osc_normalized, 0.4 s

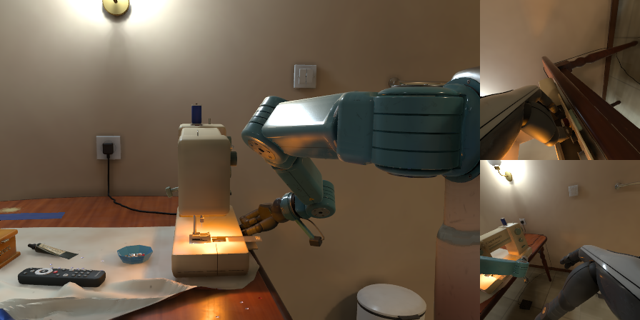R 446 -74 273, -3 74 -67, 100 -3 -9, 96, tips 15 -12 123, 21 106 124, 4 106 125. L 662 350 29, -2 89 -46, -100 -2 0, 7, tips 15 -31 124, 15 -61 125, 6 -44 69. Camera -355 522 359, 98 -17 -14, -17 -99 1

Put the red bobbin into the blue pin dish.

[0.000, 0.000, 0.000, 0.000, 0.000, 0.000, -1.00, 0.000, 0.000, 0.000, 0.000, 0.000, 0.000, 0.000, 0.000, 0.000, -0.012, -0.179, 0.107, 0.000, 0.000, 0.000, 1.00, 0.000, 0.000, 0.000, 0.000, 0.000, 0.000, 0.001, -0.001, -0.018]
